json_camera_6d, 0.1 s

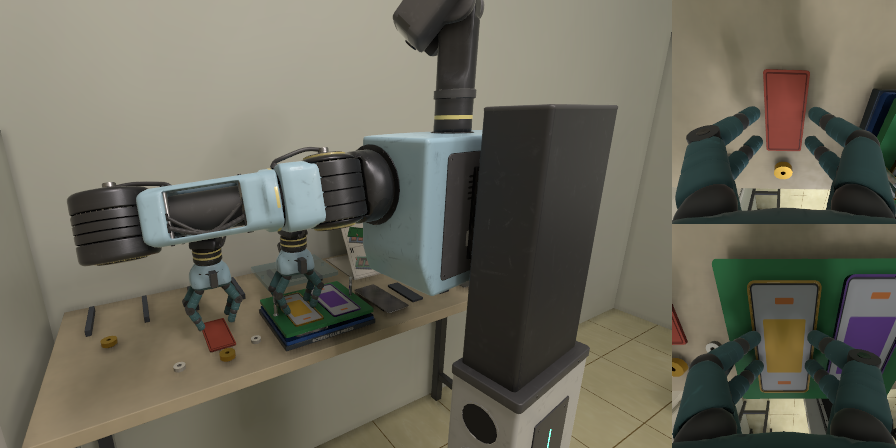R -91 183 866, 2 96 27, 87 -15 46, 48, tips 19 -31 131, 19 32 131, -19 32 131, -19 -32 131. L -272 208 830, 1 96 28, 87 -15 48, 49, tips 19 33 131, 19 -33 131, -19 -33 131, -19 32 131. Base. Camera 1267, -1 -96 -27
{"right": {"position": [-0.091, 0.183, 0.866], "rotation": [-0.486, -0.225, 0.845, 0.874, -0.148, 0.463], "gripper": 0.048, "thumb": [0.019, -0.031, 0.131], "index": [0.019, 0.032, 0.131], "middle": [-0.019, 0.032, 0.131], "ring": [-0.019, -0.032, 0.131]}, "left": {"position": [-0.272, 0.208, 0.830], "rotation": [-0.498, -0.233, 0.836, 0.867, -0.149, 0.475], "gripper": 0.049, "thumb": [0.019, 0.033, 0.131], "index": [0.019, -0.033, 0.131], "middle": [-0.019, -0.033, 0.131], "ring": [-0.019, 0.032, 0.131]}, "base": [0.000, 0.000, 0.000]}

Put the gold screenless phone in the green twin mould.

{"right": {"position": [-0.091, 0.185, 0.866], "rotation": [-0.486, -0.225, 0.845, 0.874, -0.149, 0.463], "gripper": 0.048, "thumb": [0.019, -0.034, 0.131], "index": [0.019, 0.033, 0.131], "middle": [-0.019, 0.034, 0.131], "ring": [-0.019, -0.033, 0.131]}, "left": {"position": [-0.272, 0.208, 0.830], "rotation": [-0.498, -0.233, 0.836, 0.867, -0.148, 0.475], "gripper": 0.050, "thumb": [0.019, 0.032, 0.131], "index": [0.019, -0.033, 0.131], "middle": [-0.019, -0.033, 0.131], "ring": [-0.019, 0.033, 0.131]}, "base": [0.000, 0.000, 0.000]}
